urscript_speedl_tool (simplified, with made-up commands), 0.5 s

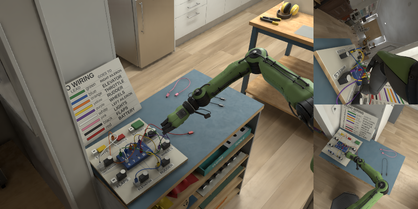R -2 957 909, -60 79 6, -51 -32 -80, 11, tips 17 28 106, 18 63 107, 7 43 74, -10 40 66. Base. Camera 1941, -3 66 75, 100 4 0

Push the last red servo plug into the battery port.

speedl(in_tool([0.007, -0.045, -0.050, -0.27, 0.49, -0.32]), a=5)
rq_move(235)
set_thumb([0.002, 0.007, 0.001])
set_index([0.000, 0.008, 0.004])
set_middle([-0.002, 0.000, 0.001])
set_ring([0.000, 0.000, 0.004])
set_base([0.000, 0.000, 0.000])
